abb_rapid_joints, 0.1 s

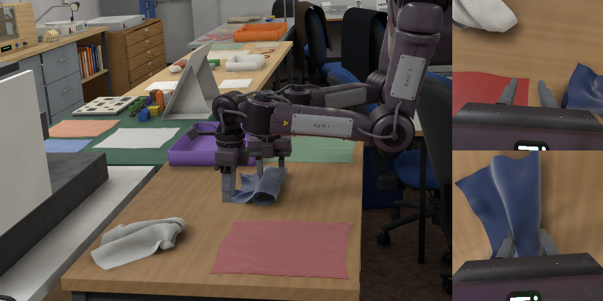R joints 10 -5 -37 83 26 -95 101, 441 0 24, 0 0 -100, -100 -1 0, 43. L joints 9 -2 6 94 -24 -98 18, 509 225 72, 9 0 -100, 0 -100 0, 40. Torso joints 837. Base. Camera 183 1648 618, 21 -93 -29, -98 -20 -7
T_ROB_R: MoveAbsJ [10.1,-4.8,-37.2,83.2,26.2,-94.8,101.0], vmax, fine, tool0;
T_ROB_R: g_MoveTo 43.4;
T_ROB_L: MoveAbsJ [9.0,-2.5,6.5,93.6,-24.1,-97.8,17.6], vmax, fine, tool0;
T_ROB_L: g_MoveTo 40.0;
Set_torso [837.2];
Set_base [0.0,0.0,0.0];

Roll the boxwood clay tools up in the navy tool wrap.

T_ROB_R: MoveAbsJ [10.1,-4.2,-37.6,85.8,26.5,-97.0,101.0], vmax, fine, tool0;
T_ROB_R: g_MoveTo 39.4;
